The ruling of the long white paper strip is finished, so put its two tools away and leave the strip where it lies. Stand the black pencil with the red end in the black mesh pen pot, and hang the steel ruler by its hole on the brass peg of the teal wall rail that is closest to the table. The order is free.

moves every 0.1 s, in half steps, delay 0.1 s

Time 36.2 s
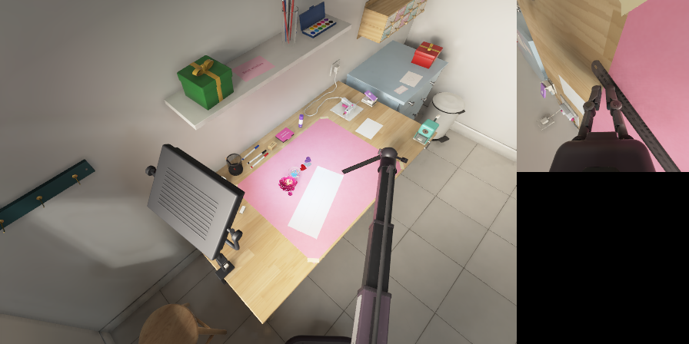C555 R667809495529572562469569434007e644773441

R537500435500534500500
R532500431498532499500
R526500429498532499500
R522500428500534500500
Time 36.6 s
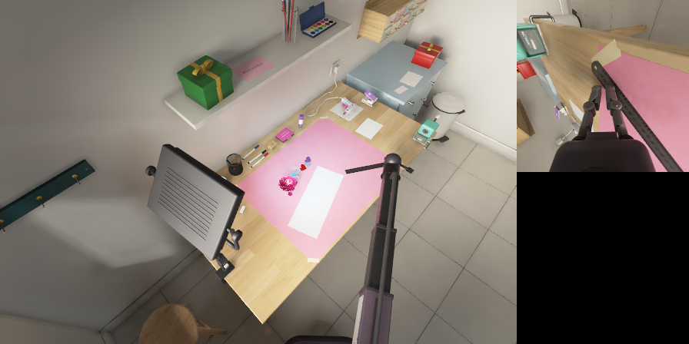C555 R676809480545572552453569445007e645773431

R519500428500532500500
R514500437498528499500
R510500446498524499500
R505500455500522500500
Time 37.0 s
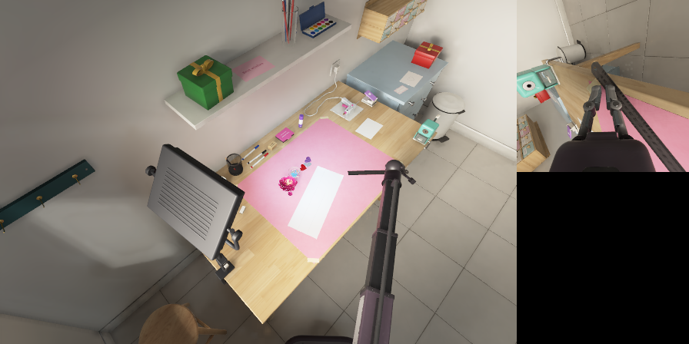C555 R680809464556572540441569457008e644773422

R503500458500518500500
R501500470498512499500
R502500481498508499500
hold
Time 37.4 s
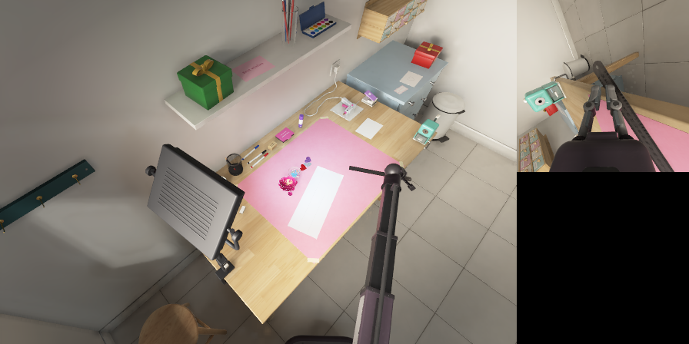C555 R681809456561572533437569465008e642773417

R500500497500502500500
hold
hold
hold
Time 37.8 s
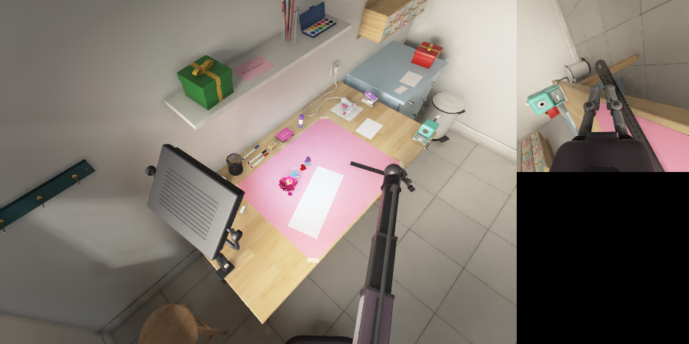C555 R681809455562572531436569467008e642773417

hold
R500490500e500490500
R500474500e500474500
R500460500e500462500
R500460500e500460500
